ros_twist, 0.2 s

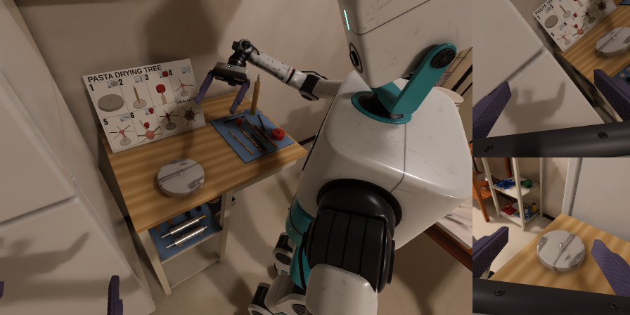R 511 -166 247, -7 90 -44, 100 4 -8, 128. L 383 460 317, 74 -58 -33, -67 -61 -43, 128. Base. Camera 142 439 716, 28 -64 -72, -88 -48 9

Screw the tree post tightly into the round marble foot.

right_twist: {linear: {x: -0.020, y: -0.167, z: -0.053}, angular: {x: -0.69, y: -0.11, z: -0.05}}
right_gripper: {position: 0.125}
left_twist: {linear: {x: 0.000, y: 0.000, z: 0.000}, angular: {x: 0.00, y: 0.00, z: 0.00}}
left_gripper: {position: 0.128}
cmd_vel: {linear: {x: 0.000, y: 0.000}, angular: {z: 0.00}}
